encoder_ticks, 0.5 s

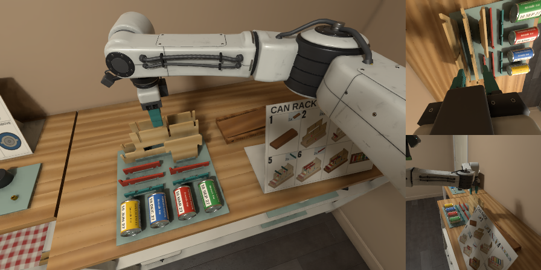R joints 26 83 -90 91 83 -90 165, 908 124 215, 0 0 -100, -98 18 0, 41. Torso joints 570. Base. Camera 510 163 605, 56 -27 -79, -43 -90 0
2349,2990,1022,3086,2991,1023,3925,41,570,0,0,2048

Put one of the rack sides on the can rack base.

2347,2976,1014,3082,2978,1032,3923,22,570,0,0,2048
